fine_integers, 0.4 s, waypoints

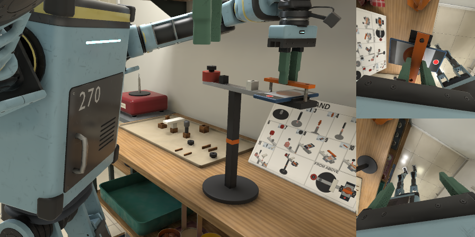R 373 -216 495, 0 0 -100, 0 -100 0, 110. L 522 117 391, 0 0 -100, -72 -70 0, 23. Base. Camera 432 -654 498, -22 94 -27, 97 23 0
37313,-21634,49487,31413,21,48,11000,52217,11698,39086,-28919,12260,63,2277,0,0,0

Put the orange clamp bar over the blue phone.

37304,-21628,49492,31416,4,2,11000,52258,11719,38028,-28897,12401,-38,21,-53,44,1
